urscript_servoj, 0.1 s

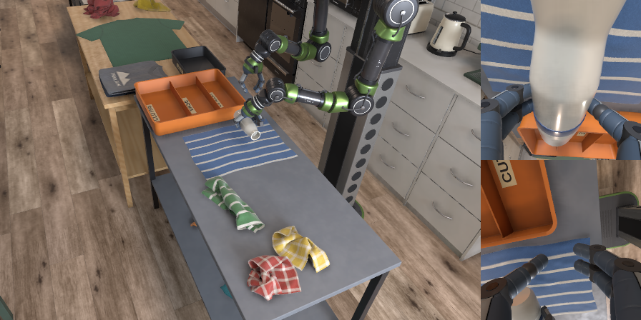R joints -13 -16 133 -12 -78 -163, 400 -173 162, 0 1 -100, -100 10 0, 31, tips 0 -25 146, 12 24 146, -12 23 146. L joints -20 -1 105 5 -58 -151, 505 -7 107, 1 -42 -91, 100 1 0, 53, tips 0 35 145, 12 -34 146, -12 -36 146. Torso joints 737. Base. Camera 1146 1203 1083, -35 -67 -65, -91 42 5
servoj([-0.2295, -0.2859, 2.3153, -0.2118, -1.3607, -2.8398]) # right
rq_move(192) # right
set_thumb([0.000, -0.025, 0.146]) # right
set_index([0.012, 0.024, 0.146]) # right
set_middle([-0.012, 0.023, 0.146]) # right
servoj([-0.3568, -0.0131, 1.8263, 0.0817, -1.0094, -2.6290]) # left
rq_move(148) # left
set_thumb([0.000, 0.035, 0.145]) # left
set_index([0.012, -0.034, 0.146]) # left
set_middle([-0.012, -0.036, 0.146]) # left
set_torso([0.737])
set_base([0.000, 0.000, 0.0000])

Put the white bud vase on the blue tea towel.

servoj([-0.2204, -0.2880, 2.3154, -0.2052, -1.3573, -2.8463]) # right
rq_move(191) # right
set_index([0.012, 0.024, 0.147]) # right
set_middle([-0.012, 0.024, 0.146]) # right
servoj([-0.3623, -0.0106, 1.8260, 0.0752, -1.0118, -2.6234]) # left
rq_move(179) # left
set_thumb([0.000, 0.015, 0.140]) # left
set_index([0.012, -0.016, 0.142]) # left
set_middle([-0.012, -0.020, 0.143]) # left
set_base([0.000, 0.001, 0.0001])
